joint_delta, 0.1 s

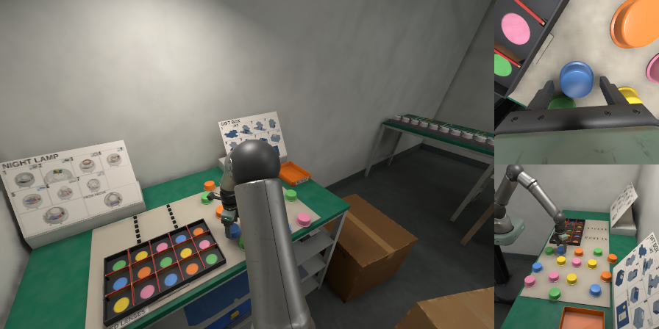R joints 18 36 3 102 -2 42 -59, 544 -148 45, 0 0 -100, 70 -71 0, 80. Torso joints 473. Base. Camera 9 103 708, 73 -45 -52, -52 -85 0

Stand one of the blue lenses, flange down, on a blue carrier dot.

R500500500500500500500473
